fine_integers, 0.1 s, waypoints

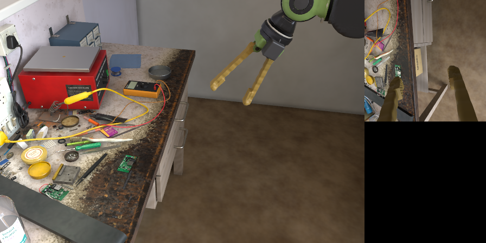R 578 365 215, 34 30 -89, -51 -74 -44, 76. Camera 96 856 623, 65 -47 -59, -58 -82 1
57754,36481,21469,-25829,8460,-3224,7600

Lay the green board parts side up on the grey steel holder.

61119,42604,19088,-27599,4325,-4343,7600
